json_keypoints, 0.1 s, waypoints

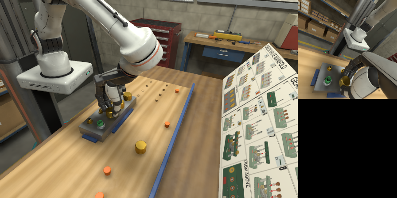R 501 -302 82, -2 -2 -100, -80 60 0, 30, tips 21 41 177, 34 92 178, 9 92 178, -14 60 80, -31 59 72. Base. Camera 694 -722 454, -10 81 -58, 99 16 6
{"arm": {"points": [503.3, -300.0, 202.0, 521.0, -317.3, 82.0, 481.4, -287.2, 82.1], "thumb": [21.2, 40.9, 176.6], "index": [34.2, 91.7, 177.7], "middle": [9.3, 92.1, 178.0], "ring": [-14.4, 60.1, 79.9], "little": [-31.0, 59.1, 72.3]}, "base": [0.0, 0.0, 0.000]}

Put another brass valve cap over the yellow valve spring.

{"arm": {"points": [502.6, -302.9, 202.2, 509.8, -319.2, 82.2, 493.0, -287.4, 82.2], "thumb": [21.2, 44.0, 176.6], "index": [34.2, 90.7, 177.7], "middle": [9.3, 90.1, 177.9], "ring": [-14.7, 60.4, 79.7], "little": [-30.0, 58.4, 73.1]}, "base": [0.4, -0.4, 0.000]}
